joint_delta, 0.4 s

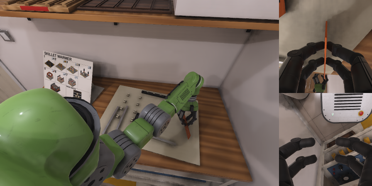R joints -5 -42 -6 134 147 104 62, 173 -191 767, 0 0 -100, 0 100 0, 34, tips 19 -25 130, 18 25 131, -18 25 131, -18 -25 130. L joints -4 31 41 24 138 143 -99, 580 103 940, -26 -22 -94, 63 -77 0, 0, tips 19 7 146, 18 -7 146, -18 -7 146, -18 6 146. Torso joints 755. Base. Head 39 46. Camera 95 51 1603, 54 44 -72, 63 -77 0

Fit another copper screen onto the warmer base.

Rt500500500i500500500m500500500r500500500 L499503512491490514492500t500489495i500516492m500515493r500486493 B500500500 E499500
